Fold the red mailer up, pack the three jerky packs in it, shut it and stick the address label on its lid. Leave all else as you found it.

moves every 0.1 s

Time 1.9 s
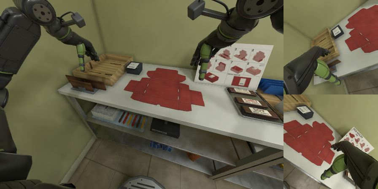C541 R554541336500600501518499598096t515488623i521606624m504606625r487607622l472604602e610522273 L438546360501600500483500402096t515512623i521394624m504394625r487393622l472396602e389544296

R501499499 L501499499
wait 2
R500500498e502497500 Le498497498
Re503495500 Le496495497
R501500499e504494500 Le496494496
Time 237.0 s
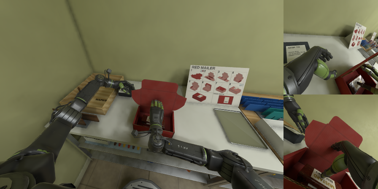C541 R519619349508564577508423563096t516492624i521606624m504607625r488607621l472605602e587610273 L480609385576548457457487411045t515483624i521423625m504423625r487422622l473420609e419587311

Le492488503
Le493489502
Rt502475488
Rt502475489
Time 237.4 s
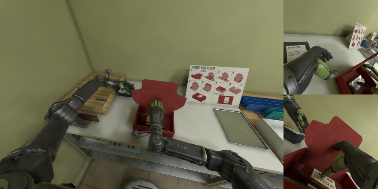C541 R519619349508563577508423563096t516492624i521606624m504607625r488607621l472605602e587610273 L480609386576548457457487410045t515483624i521423625m504423625r487422622l473420609e416583311

hold
hold
Rm501500500
hold
L503500499
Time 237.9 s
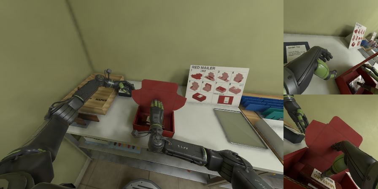C541 R519619349508564577508423563096t516492624i521606624m505607625r488607621l472605602e587610273 L480608386576548457457487410045t515483624i521423625m504423625r487422622l473420609e416583311

R502510498 L515503497
R502509498m500500501 L529505495
Rm499500501 L533506493
R502509498 L526504492
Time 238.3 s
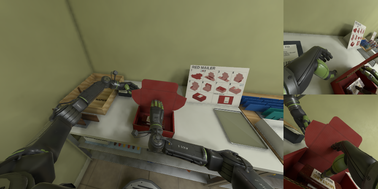C541 R519619349508564577508423563096t516491624i521606624m505606626r488607621l472605602e587610273 L491611383576548457457487411045t515483624i521423625m504423625r487422622l473420609e419585311

R501509498m499500500 L509500484e487502493
L494496474
Rt501476489 L493495468
Rm499501499 L502494466
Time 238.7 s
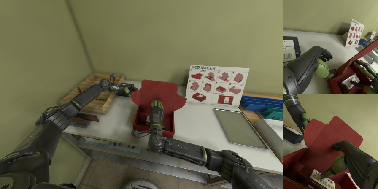C541 R519619349508563577508423563096t516488623i521606624m504604626r488607621l472605602e587610273 L491610373576549457458487410039t514478623i521423625m504423625r487422622l473420609e410587306

L515495470t501506501
Rt501479490m500503499 L524496476t502500501i500505500m500504500r500505500l500503500
Rt500481491m500504499r500501500 L523497485t502499501m500505500
L516498492i500505500r500505500l500504500
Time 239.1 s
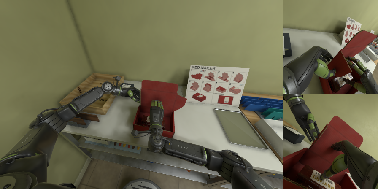C541 R518619349508564577508423563096t516487623i521606624m504605625r488607622l472605602e587610273 L498609365576549457458487410035t513477624i521427625m504427625r487427622l473423609e406587303

Rt500482491 L512499496t502497500i500505500m500505500r500505500l500504500
Rt500482492m500503500 L511499496t502502500i500505500m500505500r500505500l500504500
Rt500483492m501503500 L512499497i500505500r500505500l500504500
L512499498i500505500m500505500r500505500l500504500
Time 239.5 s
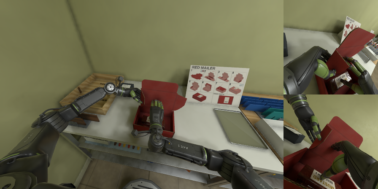C541 R519619349508564576508423564096t516487623i521606624m504607625r487607621l472605602e587610273 L502609364576548457457487410031t513479624i521432626m504432625r487433622l473428609e408588304

Rt499483492 L512499499t502501501i500499500m500505500r500505500l500504500
L511499500i500499500r500505500l500505500
L510499501t502494499i500504499m500499500l500507500
Rt499483492 L509499502t503485497i500508498m500500499
